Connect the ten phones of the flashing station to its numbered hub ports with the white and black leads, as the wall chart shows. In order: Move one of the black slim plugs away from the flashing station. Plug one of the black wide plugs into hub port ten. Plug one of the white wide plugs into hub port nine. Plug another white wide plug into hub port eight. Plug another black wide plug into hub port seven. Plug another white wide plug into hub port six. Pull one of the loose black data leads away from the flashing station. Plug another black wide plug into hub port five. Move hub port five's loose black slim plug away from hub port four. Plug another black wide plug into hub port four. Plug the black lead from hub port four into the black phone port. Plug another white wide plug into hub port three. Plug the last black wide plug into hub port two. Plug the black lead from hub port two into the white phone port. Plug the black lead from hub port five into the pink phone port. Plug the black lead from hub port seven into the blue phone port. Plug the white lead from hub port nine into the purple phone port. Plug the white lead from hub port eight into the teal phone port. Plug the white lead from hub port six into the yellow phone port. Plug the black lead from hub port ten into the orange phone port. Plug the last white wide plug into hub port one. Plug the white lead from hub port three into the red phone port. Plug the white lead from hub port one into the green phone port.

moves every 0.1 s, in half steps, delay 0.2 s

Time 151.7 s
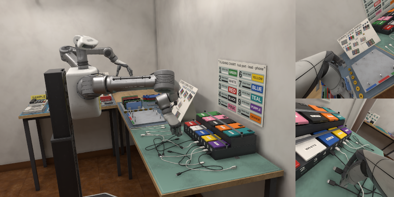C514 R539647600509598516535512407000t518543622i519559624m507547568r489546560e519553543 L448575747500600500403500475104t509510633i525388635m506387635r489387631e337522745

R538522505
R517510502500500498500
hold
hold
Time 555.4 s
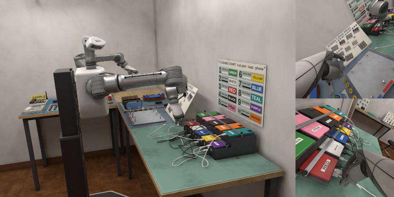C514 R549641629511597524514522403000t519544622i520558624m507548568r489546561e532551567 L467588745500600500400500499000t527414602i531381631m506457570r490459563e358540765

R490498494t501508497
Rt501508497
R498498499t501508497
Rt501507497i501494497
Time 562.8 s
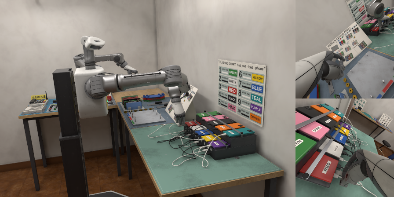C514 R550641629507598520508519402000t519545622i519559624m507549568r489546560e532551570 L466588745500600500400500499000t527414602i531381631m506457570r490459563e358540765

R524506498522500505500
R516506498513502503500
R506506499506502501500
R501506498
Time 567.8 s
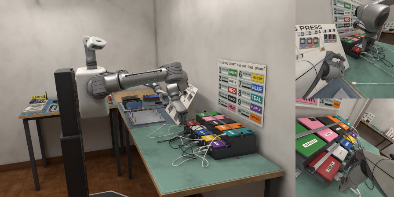C514 R552637629504599514530512405011t516531622i518570624m507547580r489543572e532547572 L523627691484582446404500528000t527414602i531381631m506457570r490459563e437578775

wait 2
L499496496
hold
L499498496
hold
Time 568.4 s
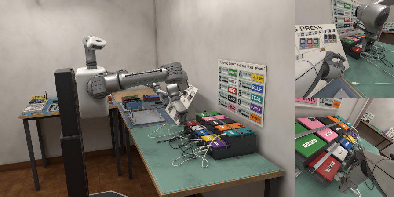C514 R552637629504599514530512405011t516531622i518570624m507547580r489543572e532547572 L524627691485583446404500527000t527414602i531381631m506457570r490459563e437578775

hold
R498508499493504497500
R498518499487508497500
R498522500487508497500
R498522500489506496500
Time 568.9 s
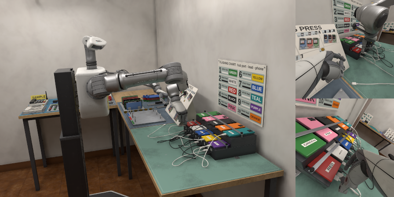C514 R552638629505599512529510405011t516531622i518570624m507547580r489543572e532547573 L524627691485583446404500527000t527414602i531381631m506457570r490459563e437578775

R498520499493504497500
R497516497
R499508496
hold
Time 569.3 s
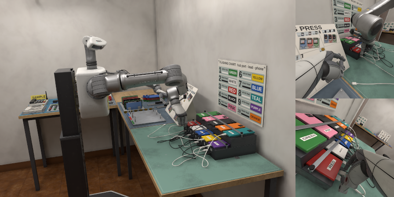C514 R552644629507600503524501403011t516531622i518570624m507547580r489543572e532551580 L524627691485582446404500527000t527414602i531381631m506457570r490459563e437578775

hold
R498500499t500502500i500498500
R500502498t501505500i501495500
R500502498
Rt501505500i501494500
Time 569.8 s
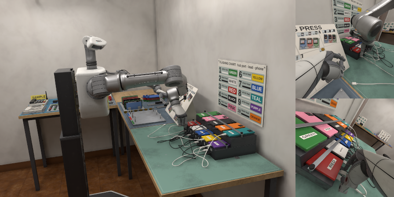C514 R552645629507600503524502403010t517532622i518570624m507547580r489543572e532552580 L524627691485582446404500527000t527414602i531381631m506457570r490459563e437578775

Rt501505500i500495500
Rt500501500i500495500
Rt500499500i500494500
Rt501505498i501495497r500500499
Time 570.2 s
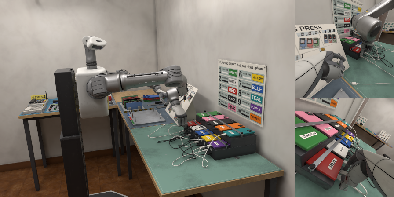C514 R552645629507600503524502403002t517537623i519563624m507547580r489543572e532552580 L524627691485582446404500527000t527414602i531381631m506457570r490459563e437578775

R497498497t501514495i502488493m500500497r500500497
R493498497t503522491i504483488
R493496497t503522491i504481489m500500496r500500497
R491496496t502521491m500500497r500500497
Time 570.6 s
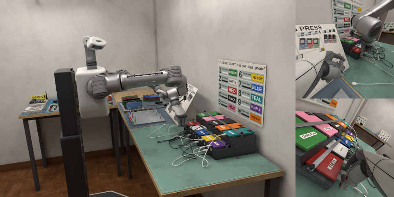C514 R552645629507600504524502403000t518538622i519561623m507547579r489543570e532552580 L524627691485582446404500527000t527414602i531381631m506457570r490459563e437578775

R491496496t502521491m500500497r500500497
R493498496t502520492m500500497r500500497
R493498496t502520492m500500497r500501497
R493498496t502520492m500500497r500501497
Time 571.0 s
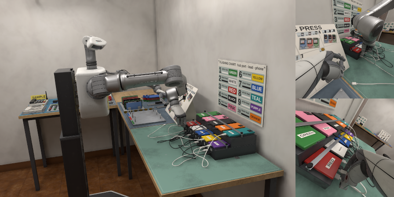C514 R551644629508600504524502403000t518539621i519561623m507547575r489544566e532552580 L524627691485582446404500527000t527414602i531381631m506457570r490459563e437578775

Rt502520492m500500497r500501497
R497498497t502520492m500500497r500501497
Rt502520492m500501497
Rt502520492r500501499
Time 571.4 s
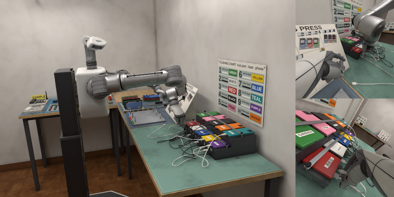C514 R550644629507600504524502403000t518539622i519561623m507547571r489545562e532552579 L524627691485582446404500527000t527414602i531381631m506457570r490459563e437578775

Rt502520492r500501499
Rt502520492m500501499
Rt502520492
Rt502520492
R498498499502500500500t502520492
R498498499505502495500t501520492
R498498499510504489500t501520492
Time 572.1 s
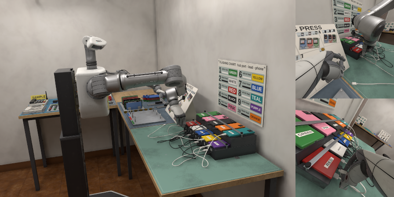C514 R550644628507600504524502403000t518539622i519561623m507549568r489546560e532552579 L524627691485582446404500527000t527414602i531381631m506457570r490459563e437578775

R498498499513506485500t501520492
R499498496514506482500t501520491i504481488
R498498499513506485500t501520491
R498498499511506487500t501520492
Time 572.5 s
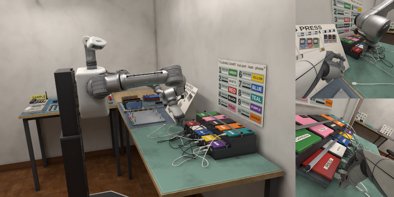C514 R550644629516598511521507403000t518539622i519561623m507549568r489546560e532551577 L524627691485582446404500527000t527414602i531381631m506457570r490459563e437578775

R501498498506504492500t502520492
R504498499t501520492
Rt501520492
Rt501520492
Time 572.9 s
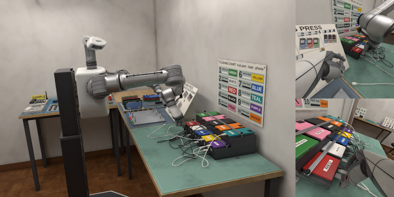C514 R551644629524596516519512403000t518539622i520561623m507549568r489546560e532551575 L524627691485582446404500527000t527414602i531381631m506457570r490459563e437578775

Rt501520492
Rt501520492
Rt501520492
Rt501520492
Rt501520492
Rt501520492
Rt501520492
R499500496t501520492
R501500496t501520492
R503500495t501520492
R503500497t501520492
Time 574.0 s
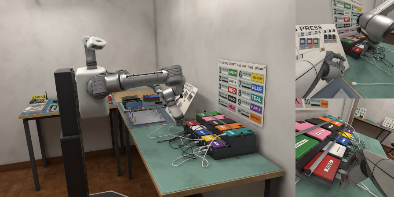C514 R551644629524596516519512403000t518539622i520561623m507549568r489546560e532551575 L524627691485582446404500527000t527414602i531381631m506457570r490459563e437578775

R504498499t501520492
R504498499t501520492
R504498499t501520492
R504498499t501520492
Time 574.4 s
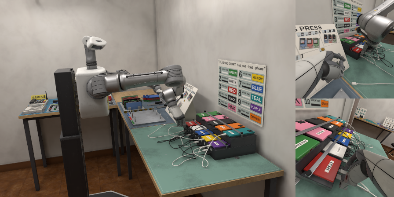C514 R552644629524596516519512402000t518539622i520561623m507549568r489546560e532551575 L524627691485582446404500527000t527414602i531381631m506457570r490459563e437578775

R504498499t501520492
Rt501520492
Rt501520492
Rt501520492
Rt501520492
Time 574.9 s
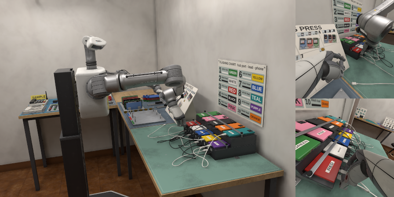C514 R553644629524596516519512403000t518539622i519561623m507549568r489546560e532551575 L524627691485582446404500527000t527414602i531381631m506457570r490459563e437578775

Rt501520492
Rt501520492
Rt501520492
Rt502523490i504479487
R506498499t502525489i505477485
R508498500t502525489
R510498500t502525488
R513498501t502525488
R513498501t502525489
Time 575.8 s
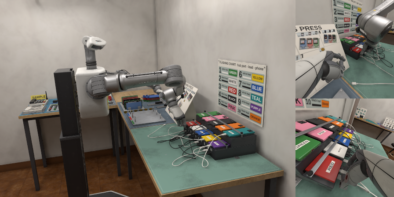C514 R553644629524596516519512403000t518539622i519561623m507549568r489546560e532551575 L524627691485583446404500527000t527414602i531381631m506457570r490459563e437578775

R515498501t502525489i505476485
R516498500t503525489
Rt503525488
Rt503525488
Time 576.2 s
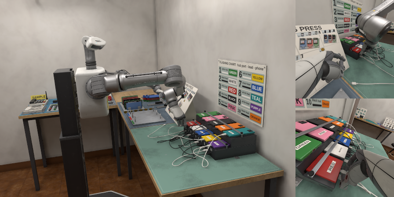C514 R554645630524596516519512403000t518539622i519561623m507549568r489546560e532551575 L523627691485583446404500527000t527414602i531381631m506457570r490459563e437578775

Rt503525488
R501494498t503525488
R499494496t503525488
R495494497t503525488i505476484
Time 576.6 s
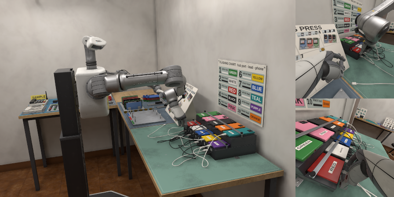C514 R555645630524596516519512403000t518539621i519561623m507549568r489546560e532552575 L524627691485583446404500527000t527414602i531381631m506457570r490459563e437578775

R493496496t503525488
Rt503525488
Rt503525488
Rt503525488
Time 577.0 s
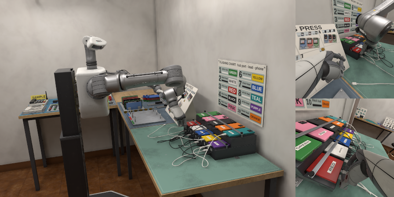C514 R554645630524596516519512403000t518539621i519561623m507549568r489546560e532551575 L524627691485582446404500527000t527414602i531381631m506457570r490459563e437578775

Rt503525488
Rt503525489
Rt503525489
R497496497t503525489 L496496499
R488496495t503525488 L487492507e488508503
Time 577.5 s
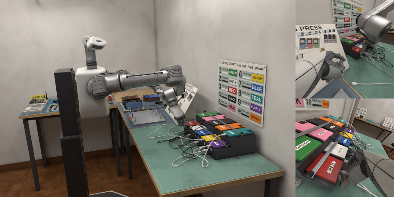C514 R554644630524596516519512403000t518539621i519561623m507549568r489546560e532551575 L524627691485582446404500527000t527414602i531381631m506457570r490459563e437578775

R476496495500498500500t503525488 L476484520e472520504
R462500511498488499500t503525488 L461474534500502500500e448538508
R452504530494476499500t503525489 L447468545e433562504
R447508545490464500500t503525489 L441466555e425578497
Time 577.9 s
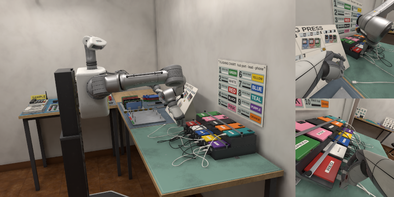C514 R551644629524596516520512403000t518539621i519561623m507549568r489546560e532551574 L521626693485583446404500527000t527414602i531381631m506457570r490459563e433579776

R449514553488460501500t503525489 L443466555e433586487
R457526545490466500500t503525488 L454474542e456580480
R469536532492474502500t503525488 L469482526e477560481
R479538517496482501500t503525488 L484490510e495536487
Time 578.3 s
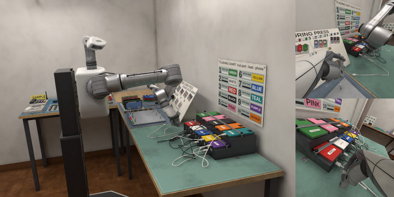C514 R541646638521597515542505409000t518539621i519561623m507549568r489546560e531551585 L510618705485583446404501528000t527414602i531381631m506457570r490459563e417593776

R486534511498488500500t503525489
R491526504t503525489
R496518501500498500500t503525489
R498508499t503525489
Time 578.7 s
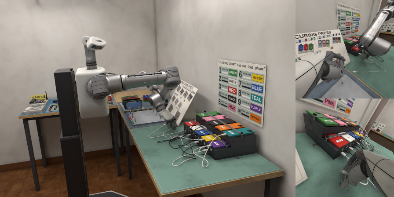C514 R536654644518597514555502417000t518539621i519561623m507549568r489546560e530556593 L506616709484582446404500528000t527414602i531381631m506457570r490459563e413601774

Rt503525489
Rt503525489
Rt503525488
Rt503525488
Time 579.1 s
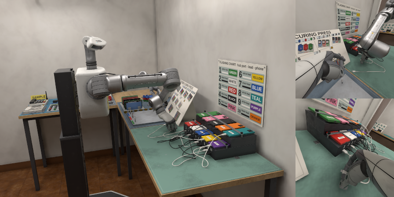C514 R535657644517598514556502417000t518539622i519561623m507549568r489546560e530558594 L505616709484582446404500528000t527414602i531381631m506457570r490459563e414601774

Rt503525488
Rt502519492i504481489
Rt500507498i501493497
Rt500499500i501500500
Ri500501500
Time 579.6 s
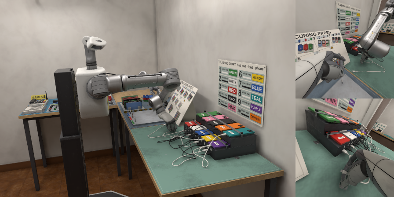C514 R535657644517598514556502417000t518539621i519561623m507549568r489546560e530558594 L505616709484582446404500528000t527414602i531381631m506457570r490459563e414601774

hold
Rt500500499i500500499
Rt500498499i500502499
Rt499494500i499507499m500499504r500499503
